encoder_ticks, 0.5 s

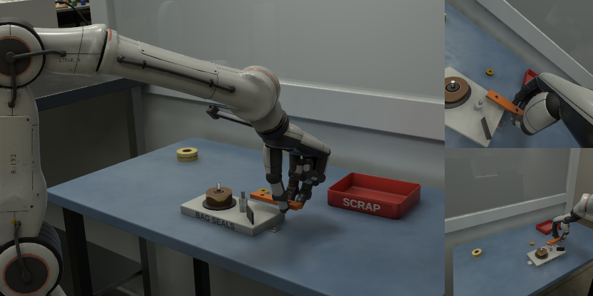R joints 28 -2 113 17 47 -61, 564 -169 57, -1 1 -100, 100 6 -1, 16, tips 21 49 175, 34 86 178, 9 86 178, -14 61 79, -31 60 72. Torso joints 285. Base. Camera -379 -959 569, 66 69 -30, 71 -70 -5
2368,2025,3334,2238,2584,1352,16,21,49,175,34,86,178,9,86,178,-14,61,79,-31,60,72,285,0,0,2048

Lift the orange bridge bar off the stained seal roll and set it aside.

2365,2031,3363,2271,2539,1339,18,21,48,175,34,87,178,9,87,178,-14,62,79,-31,60,72,285,0,0,2048
